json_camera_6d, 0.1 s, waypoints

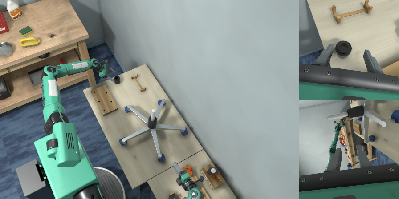R 151 396 1510, -49 -61 63, 9 68 73, 36. L -296 -193 2064, 68 39 63, -2 86 -51, 72. Base. Camera 1781, 4 -50 -87
{"right": {"position": [0.151, 0.396, 1.510], "rotation": [0.867, -0.411, 0.280, 0.088, 0.681, 0.727], "gripper": 0.036}, "left": {"position": [-0.296, -0.193, 2.064], "rotation": [0.736, -0.329, -0.592, -0.023, 0.862, -0.507], "gripper": 0.072}, "base": [0.000, 0.000, 0.000]}

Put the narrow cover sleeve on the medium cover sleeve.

{"right": {"position": [0.151, 0.397, 1.510], "rotation": [0.867, -0.411, 0.283, 0.078, 0.673, 0.736], "gripper": 0.036}, "left": {"position": [-0.305, -0.199, 2.075], "rotation": [0.740, -0.337, -0.582, -0.001, 0.865, -0.502], "gripper": 0.072}, "base": [0.000, 0.000, 0.000]}
